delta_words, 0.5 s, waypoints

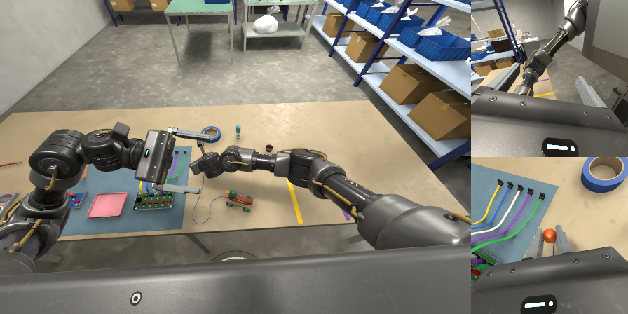R -174 638 439, -44 70 56, 78 0 62, 24. L -79 305 206, 99 7 -12, -14 35 -93, 110. Base. Head -3 54. Camera 707, 0 81 59, 100 0 0

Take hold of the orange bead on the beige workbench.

R right 109 up 146 away 95 tipaway 4 tipleft 3 close 24 L right 0 B500500500
